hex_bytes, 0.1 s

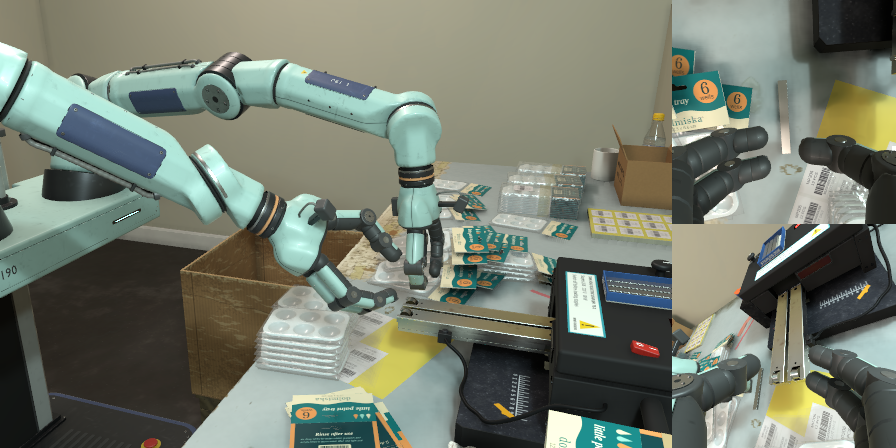R 66 352 792, 84 52 17, -25 63 -74, 48, tips 0 -36 176, 15 35 178, -15 35 178. L 155 446 976, 11 99 -3, -32 0 -95, 26, tips 0 25 158, 15 -24 160, -15 -24 160. Camera 512, 0 33 94, 100 0 0

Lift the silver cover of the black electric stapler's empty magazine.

81A8648A18827F989DB3B800800800800800800800800800800801800800800800D3C800800800800800800800800800
